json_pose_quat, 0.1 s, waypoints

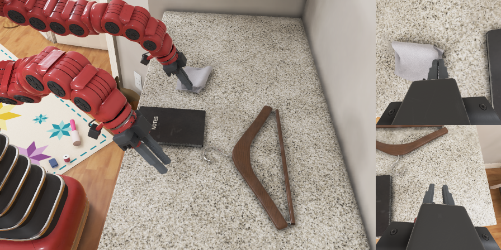R 750 -311 125, 58 -9 -81, -16 -99 0, 18. L 775 113 26, 44 18 -88, 1 -98 -20, 2. Camera 840 -814 757, -5 71 -70, 100 8 1
{"right": {"position": [0.750, -0.311, 0.125], "rotation": [0.024, 0.948, -0.078, 0.309], "gripper": 0.018}, "left": {"position": [0.775, 0.113, 0.026], "rotation": [0.097, -0.969, 0.019, -0.225], "gripper": 0.002}}

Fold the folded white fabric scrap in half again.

{"right": {"position": [0.749, -0.310, 0.125], "rotation": [0.025, 0.948, -0.076, 0.309]}, "left": {"position": [0.777, 0.108, 0.026], "rotation": [0.118, -0.967, 0.030, -0.223], "gripper": 0.001}}
